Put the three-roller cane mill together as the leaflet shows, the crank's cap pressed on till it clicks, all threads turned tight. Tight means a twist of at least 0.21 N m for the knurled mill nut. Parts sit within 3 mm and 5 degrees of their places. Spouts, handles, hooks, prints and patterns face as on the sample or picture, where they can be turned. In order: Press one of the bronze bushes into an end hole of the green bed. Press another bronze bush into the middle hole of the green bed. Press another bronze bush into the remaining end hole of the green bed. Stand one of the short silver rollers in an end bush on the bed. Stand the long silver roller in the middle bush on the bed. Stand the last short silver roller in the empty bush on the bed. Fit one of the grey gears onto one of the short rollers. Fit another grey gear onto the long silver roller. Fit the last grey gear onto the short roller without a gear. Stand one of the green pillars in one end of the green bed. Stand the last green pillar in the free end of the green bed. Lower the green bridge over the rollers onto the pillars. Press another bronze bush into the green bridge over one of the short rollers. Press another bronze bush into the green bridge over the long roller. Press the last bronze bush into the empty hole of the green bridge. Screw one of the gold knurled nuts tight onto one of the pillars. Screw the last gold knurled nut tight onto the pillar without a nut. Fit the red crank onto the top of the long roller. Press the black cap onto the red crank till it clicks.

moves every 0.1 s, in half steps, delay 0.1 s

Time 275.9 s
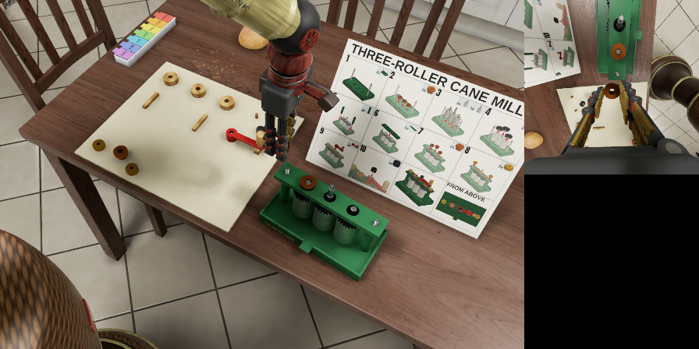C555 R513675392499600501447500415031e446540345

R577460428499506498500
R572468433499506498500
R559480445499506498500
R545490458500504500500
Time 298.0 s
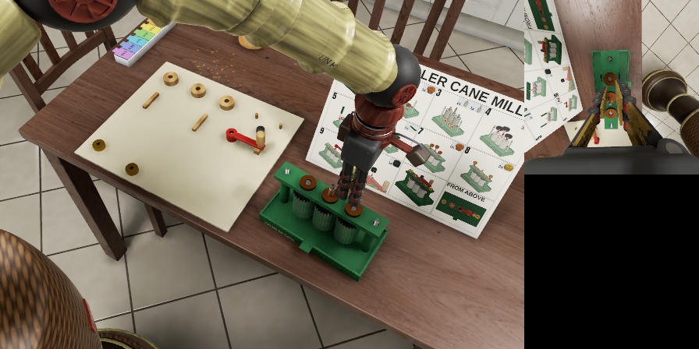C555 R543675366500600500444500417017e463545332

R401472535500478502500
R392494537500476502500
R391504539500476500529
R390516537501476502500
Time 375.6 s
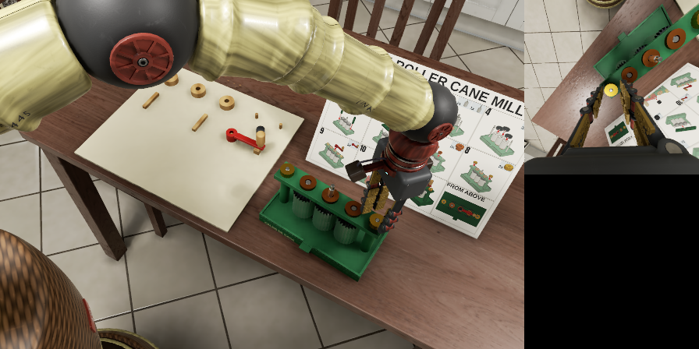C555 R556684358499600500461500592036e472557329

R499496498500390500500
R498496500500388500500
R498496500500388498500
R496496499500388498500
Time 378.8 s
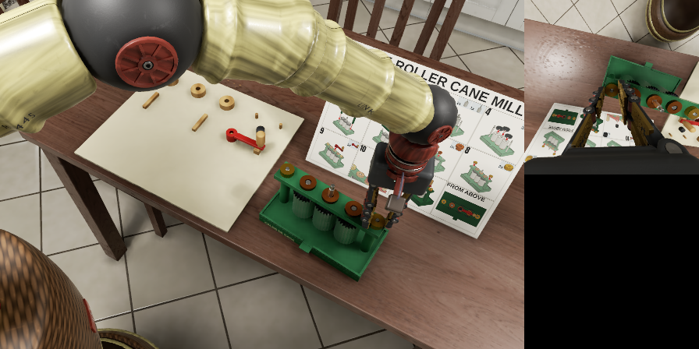C555 R556685358499600500407500536028e472558329

R494496499500610500500
R494496499500610500500
R494496499500612500500
R494496501500612500500
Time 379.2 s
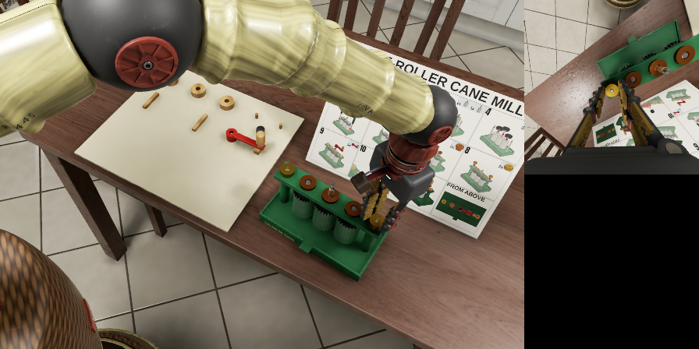C555 R556685358500600500458500591028e472558329

R496496501500612500500
R496496501500612500500
R496496501500612500500
R496496501500612500500
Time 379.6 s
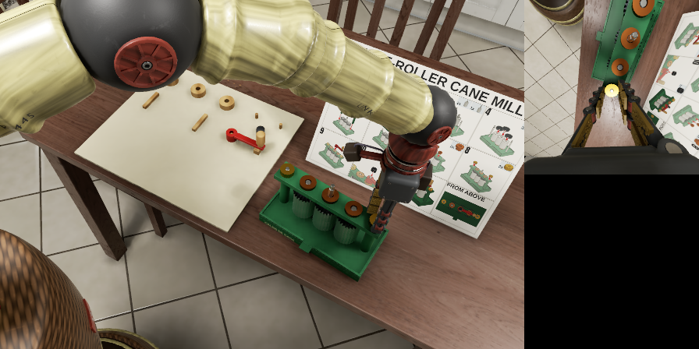C555 R556685358500600500534500594028e472558329

R496496501500612500500
R496496501500612500500
R496496501500610500500
R496496501500610500500
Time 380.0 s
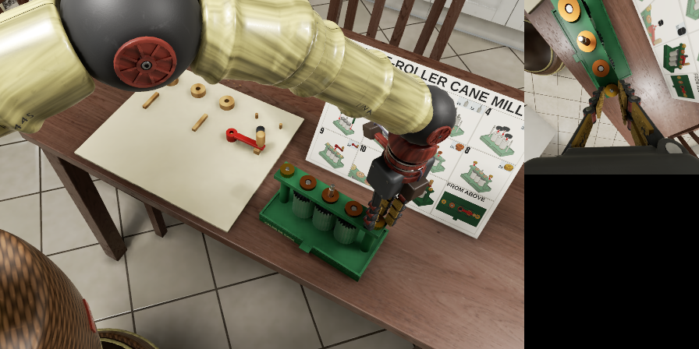C555 R556686358500600500590500543028e472558329

R498496501500612500500
R498494501500612500500
R498494501500612500500
R498494501500608500510
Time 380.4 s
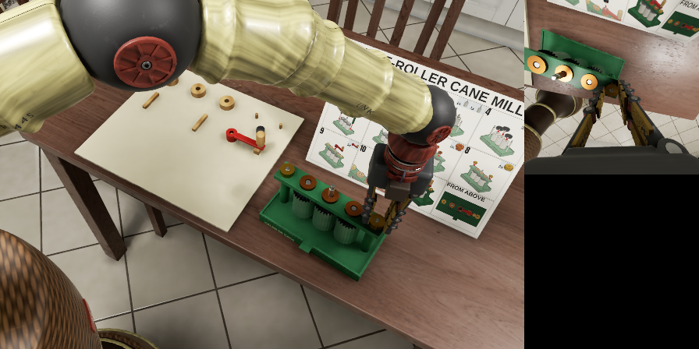C555 R556686358500600499595500468028e472558329

R498496500500584500508
R498496500500556500500
R498496500500528500500
hold
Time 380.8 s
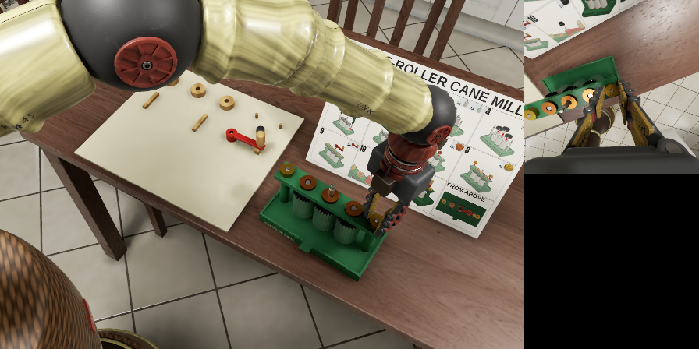C555 R556686358499600499563500422028e472558329

R498496500500502500500
hold
hold
hold
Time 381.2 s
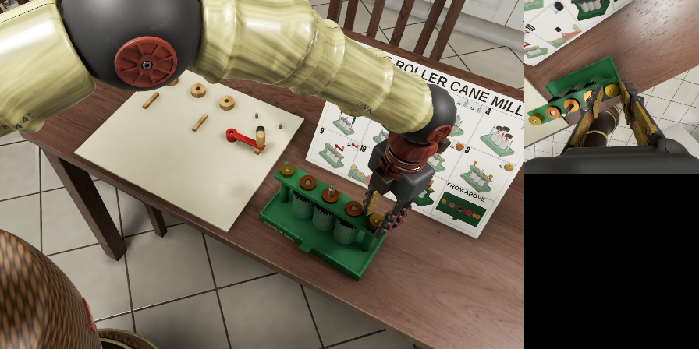C555 R556685358499600499556500417036e472558329

R497492497500484500500
R497486497500462500500
R498488500500428500500
R498492500500400500500
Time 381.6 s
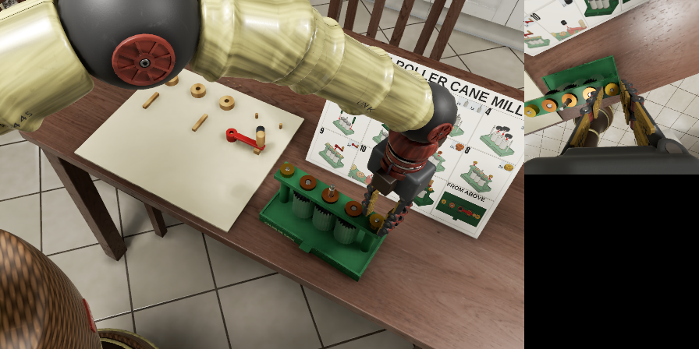C555 R556685358499600499565500424036e472558329

R498498500500384500500
R499498498502382500500
R497498497502380500500
R497496497500380500500
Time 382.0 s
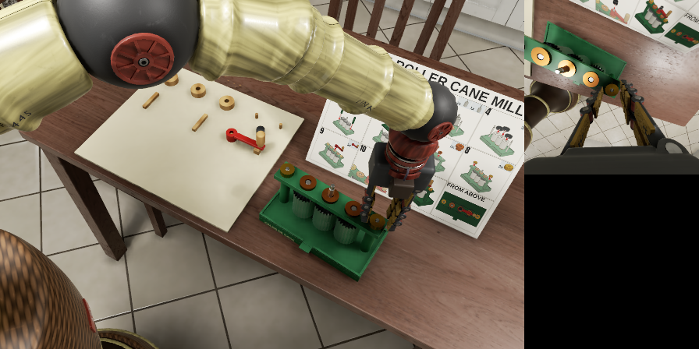C555 R556684358499600500600501499036e472557329

R498496500500380500500
R498496500500380500500
R498498500500380500500
R499496498500380500500
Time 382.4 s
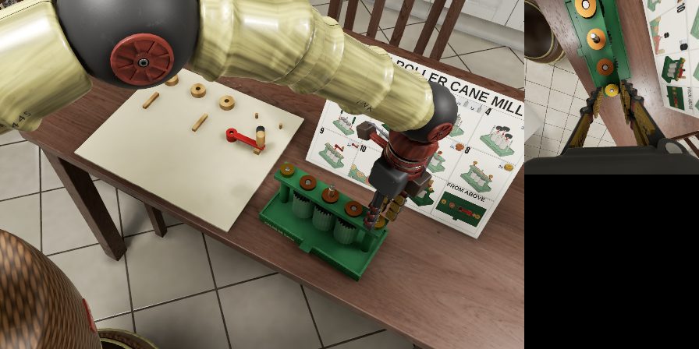C555 R556684358499600500568501573036e472557329

R498496500500380500500
R499496498500382500500
R498496500500382500500
R499496498500380500500
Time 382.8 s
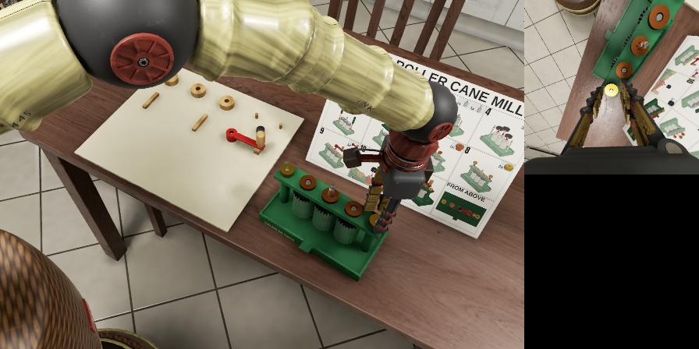C555 R556684358499600500502500600036e472557329

R498496500500380500500
R498498500500380500500
R498498500500380500500
R499496498500380500500
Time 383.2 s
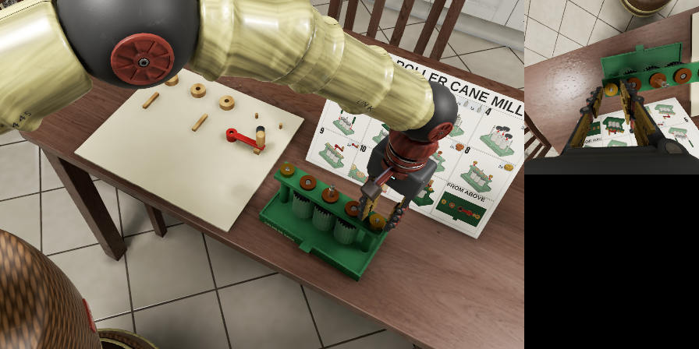C555 R556684358499600500421500561036e472557329

R499496498500380500500
R497496497500386500482
R496502499500410500500
R498506500500442500500
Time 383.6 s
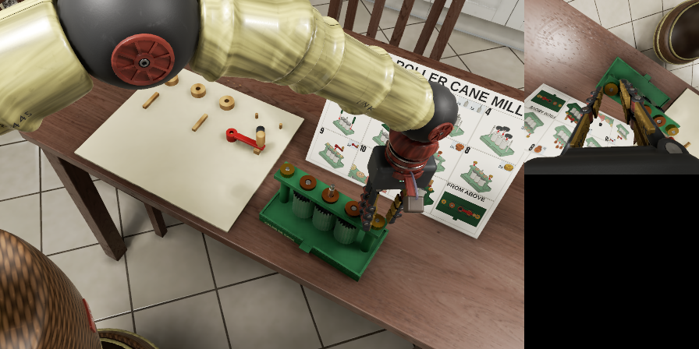C555 R556684358499600499401499485036e472557329

R498506500500472500500
R498502500500490500500
R496504499
hold
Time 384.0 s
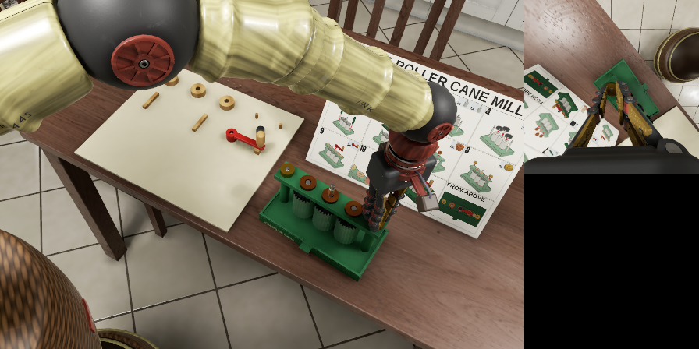C555 R556685358500600499406499467018e472558329

hold
R496500499500500500518
R496496499
hold
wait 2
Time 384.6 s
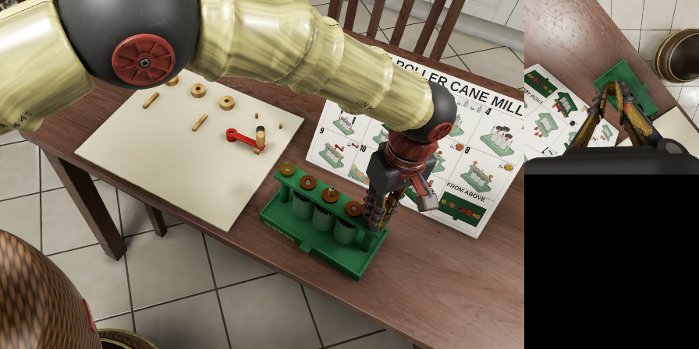C555 R556685358499600499406499466019e472558329

R499496498
hold
hold
hold
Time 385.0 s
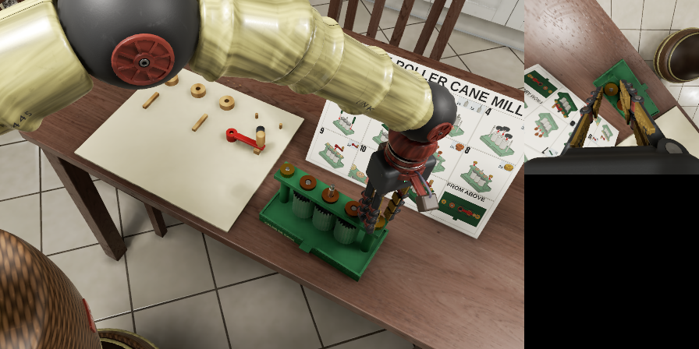C555 R556685358499600499406499467036e472558329

hold
R498500500
R498504500500500500482
R498504500
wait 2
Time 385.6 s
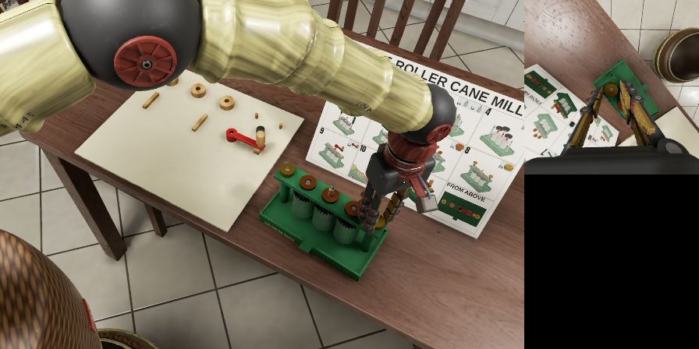C555 R556686358499600499406499467036e472558330

hold
R497496497
hold
hold
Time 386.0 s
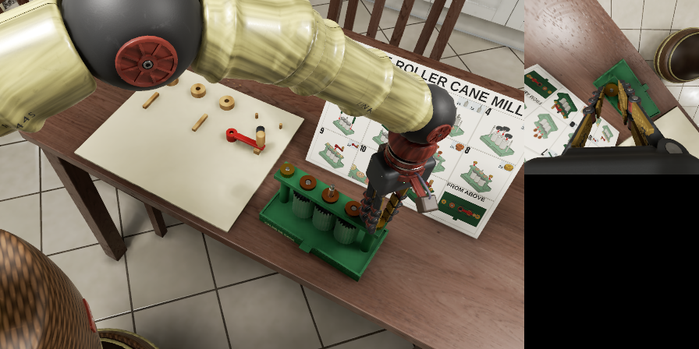C555 R556686358499600499406499467028e472558330

hold
hold
hold
hold
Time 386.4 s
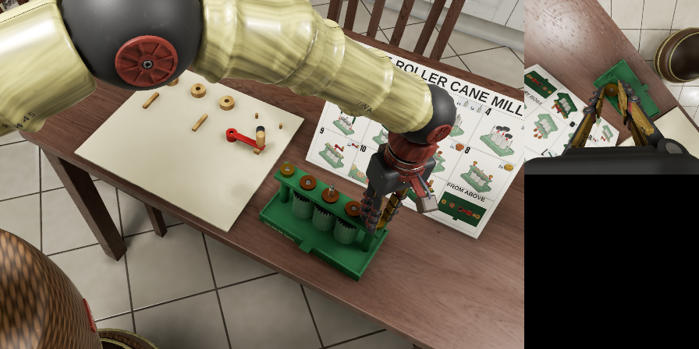C555 R556686358500600499406499467028e472558329

hold
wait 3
R497496497500516500500
R497498497500538500500
R497498497500568500500
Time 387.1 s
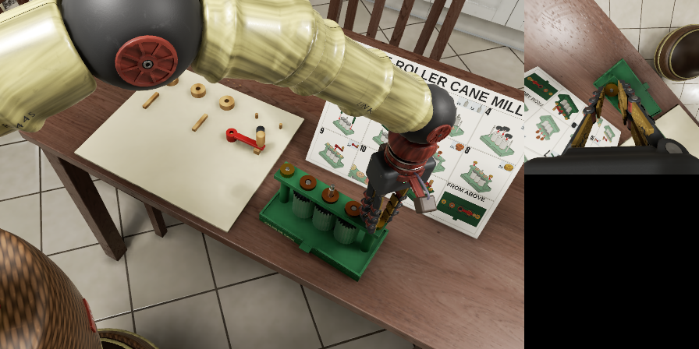C555 R556686358499600499404499473028e472558329

R497498497500594500500
R497498497500608500500
R497498497500612500500
R495498497500612500500
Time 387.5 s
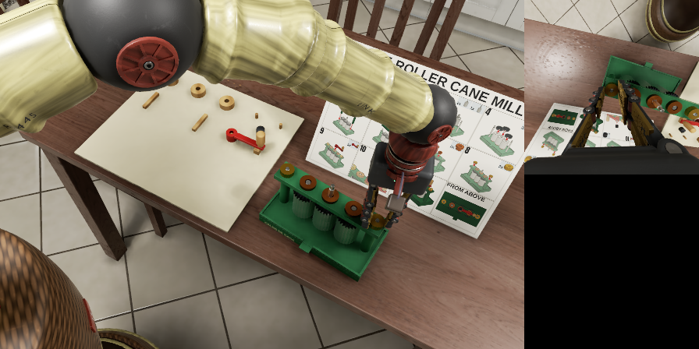C555 R556686358499600499407499536028e472558329

R494498499500612500500
R494498499500612500500
R494498499500612500500
R494496499500612500500
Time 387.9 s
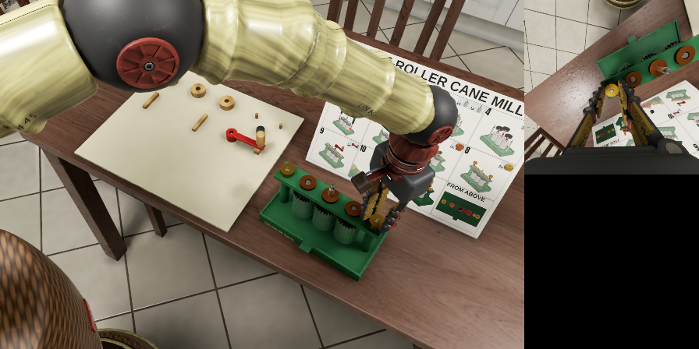C555 R556686358499600500458500591028e472558329

R494496499500612500500
R494496499500614500500
R494496501500608500500
R494496501500586500500
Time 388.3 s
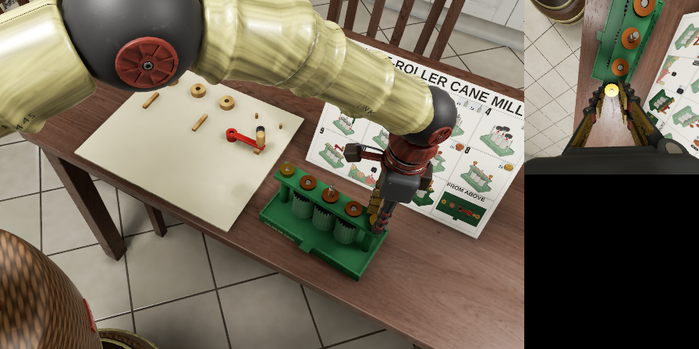C555 R556686358500600500533500594028e472558329

R496496501500562500500
R496496501500548500500
R496496501500546500500
R496496501502544500500
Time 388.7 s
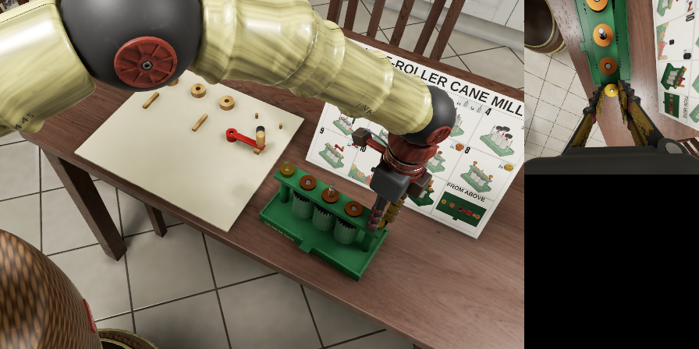C555 R556686358500600499569500573028e472558329

R496496501502544500500
R496496501502544500500
R496496501500544500500
R498496501500540500500
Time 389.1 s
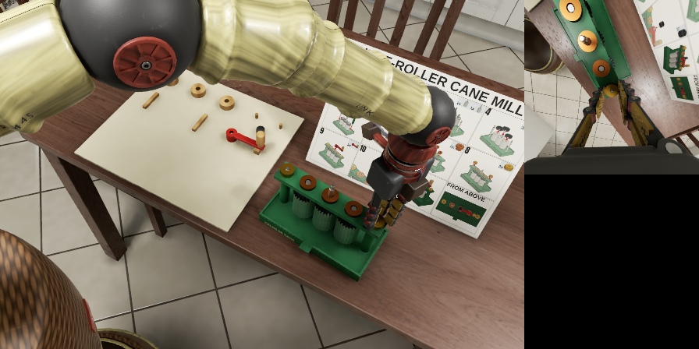C555 R556686358500600500586500550028e472558329

R498496500500538500500
R498496500500536500500
R498496500500534500500
R497496497500528500500
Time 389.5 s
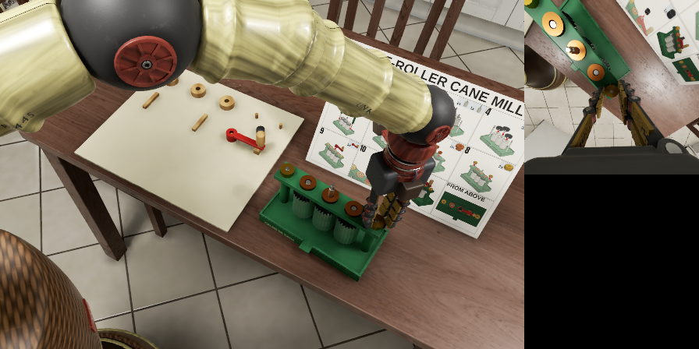C555 R556686358500600500596500528028e472558329

R497496497500520500500
R497496497500514500500
hold
hold
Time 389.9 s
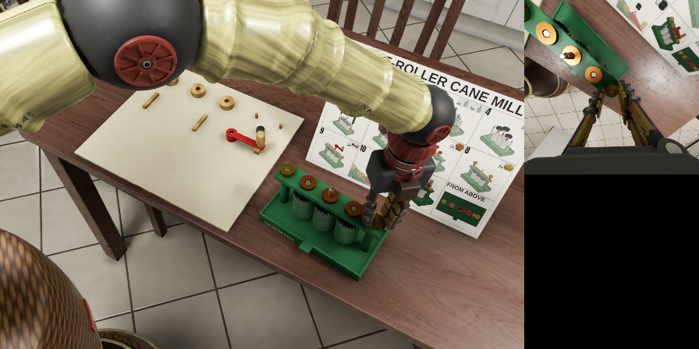C555 R556686358500600500598500518028e472558329

R497496497500504500510
R497496497500504500508
hold
hold
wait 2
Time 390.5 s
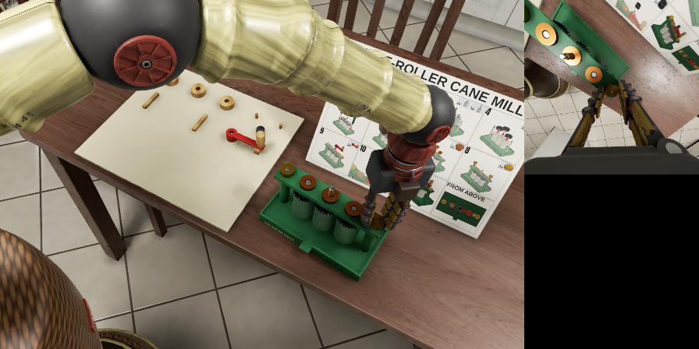C555 R556686358500600500599500517031e472558329

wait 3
R498496500
hold
hold
R498490500
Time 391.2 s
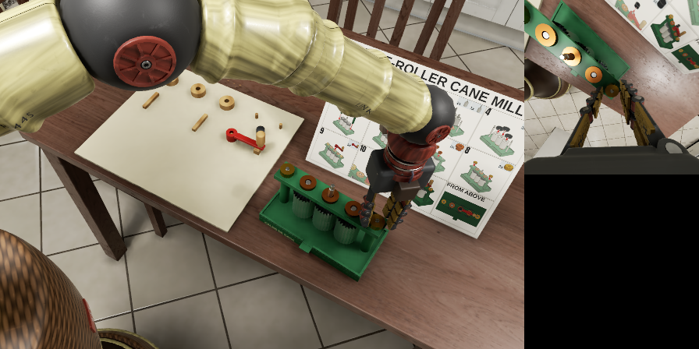C555 R556686358500600499599500516036e472558329

R498482500
R493460502500498500500
R485444511500494500500
R470436528500490500500
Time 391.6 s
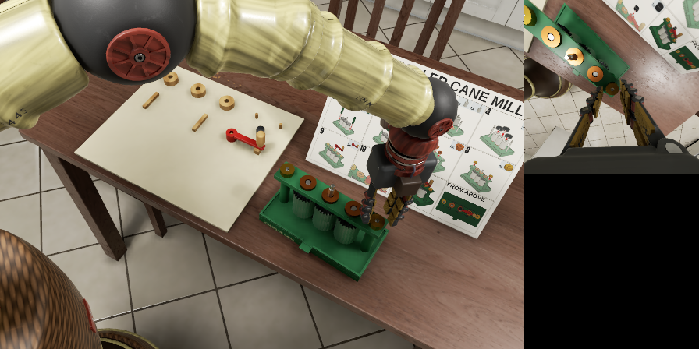C555 R555681359500600500599500517036e471556329

R452442546500484500500
R435460564500478500500
R425476578500474500500
R420490583500472502500
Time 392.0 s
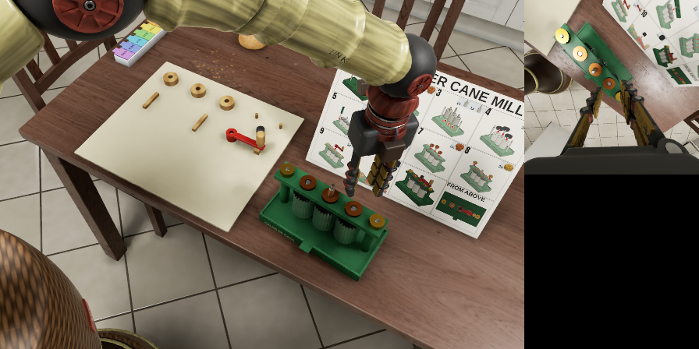C555 R545671369500600500596500528036e463547332

R420498583501472502507
R420506581501472502500
R419512579502472500500
R420514581502472500500
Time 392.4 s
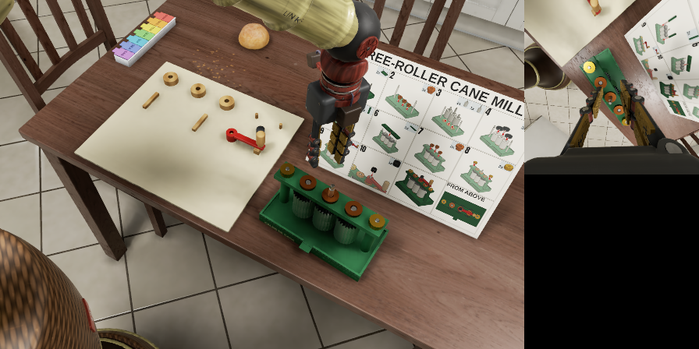C555 R529672386500600499588500547039e455544340

R419518579502472500500
R421520579500472502500
R421522577500474502500
R423522580502474500500
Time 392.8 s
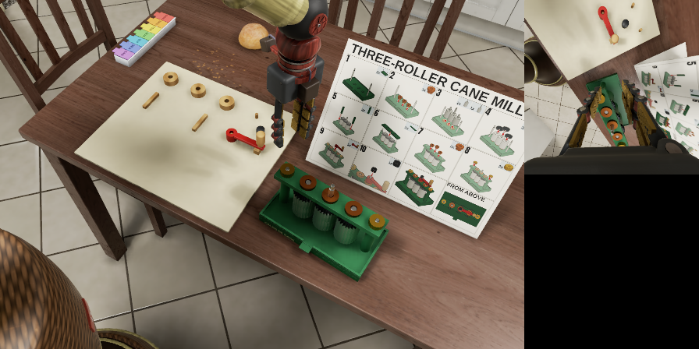C555 R513676403500600499578501563043e448544349

R421526577502472500500
R424528576502472500500
R426530576502474500500
R431532570502476500500
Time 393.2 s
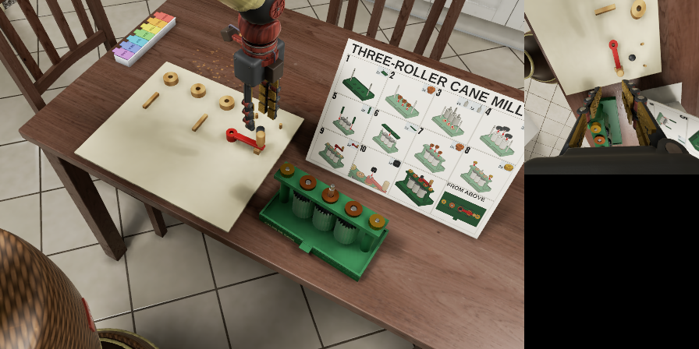C555 R498682419500600499564501577043e442546358

R438534561502478500500
R449534547501482502500
R462530538502488500500
R473526524502492500500
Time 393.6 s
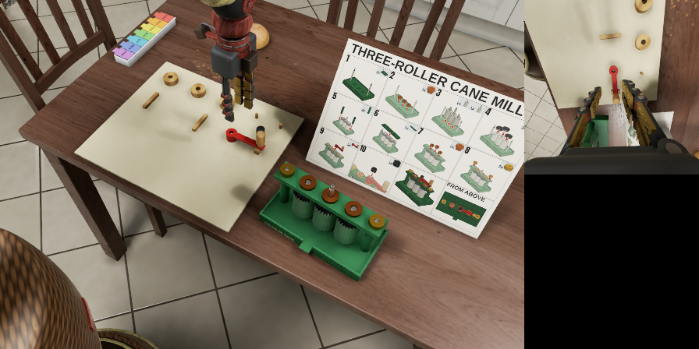C555 R486690431500600499553501585043e438551367

R480524516502494500500
R488520507502496500500
R493518502
R498510500
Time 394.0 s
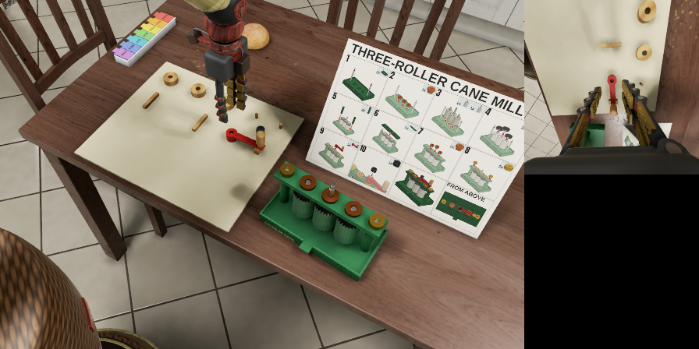C555 R483695435500600500549501587043e437555371

R500502500
hold
R499496498
hold
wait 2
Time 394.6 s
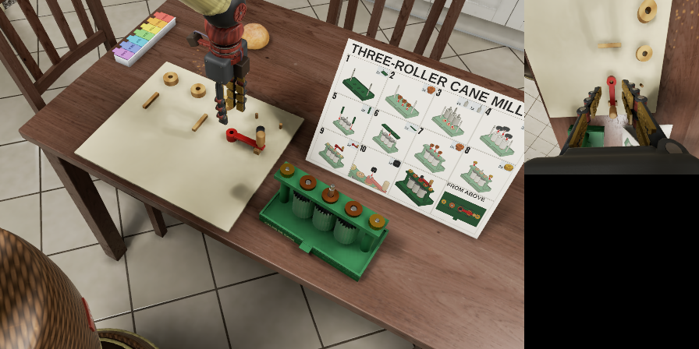C555 R483697435500600500549500587043e437556371

hold
hold
R501496496
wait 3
R499502496500498500500
R499510496
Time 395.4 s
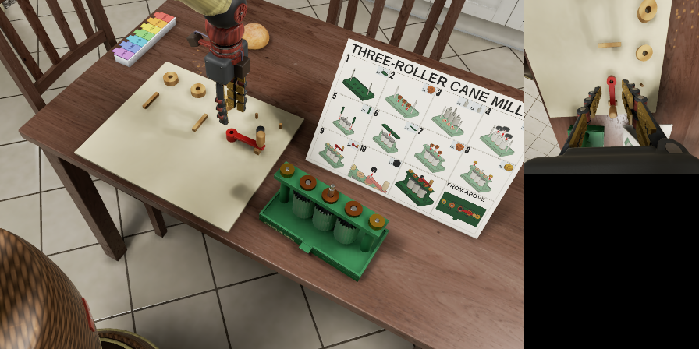C555 R483697435500600500549500587043e437556371

R501530496
R501546496
R499562496
R499562498
